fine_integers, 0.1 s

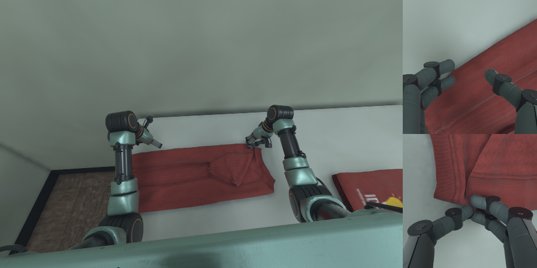R 515 -303 27, 2 20 -98, 0 98 20, 0, tips 0 -5 141, 12 8 144, -12 8 144. L 530 169 97, 25 -17 -95, -57 -82 0, 39, tips 0 28 146, 12 -28 147, -12 -27 146. Base. Head -6 54. Camera 126 -8 710, 58 -6 -81, -10 -100 0
51501,-30294,2673,27,31045,3077,0,0,-461,14098,1152,824,14423,-1151,761,14401,53041,16947,9744,28819,-8933,4533,3851,0,2825,14556,1151,-2761,14684,-1152,-2709,14633,0,0,0,-991,9496

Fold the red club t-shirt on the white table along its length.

51514,-30306,3125,217,30613,5111,0,0,1492,12885,1151,-900,13573,-1151,-907,13542,53014,16976,9739,28822,-8933,4528,3841,0,2817,14561,1151,-2779,14693,-1152,-2690,14636,-8,-6,-1,-999,9497
